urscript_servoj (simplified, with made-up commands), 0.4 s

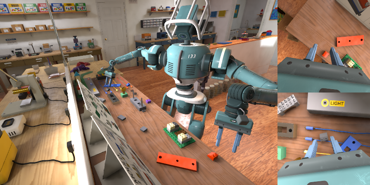R joints 92 134 -105 93 -79 57 -36, 136 -686 60, 38 -7 -92, -18 -98 0, 44. L joints 56 62 -46 111 -113 92 39, 486 320 141, 32 -1 -95, 0 -100 1, 43. Torso joints 438. Base. Camera 983 290 583, -72 -53 -45, -57 82 -6
right: servoj([1.5975, 2.3379, -1.8275, 1.6208, -1.3704, 0.9986, -0.6245])
right: rq_move(154)
left: servoj([0.9693, 1.0801, -0.8061, 1.9294, -1.9664, 1.6086, 0.6819])
left: rq_move(154)
set_torso([0.438])
set_base([0.000, 0.000, 0.0000])

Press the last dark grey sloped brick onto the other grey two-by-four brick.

right: servoj([1.6133, 2.3180, -1.8770, 1.6048, -1.3788, 0.9613, -0.6265])
set_base([0.000, 0.000, 0.0001])
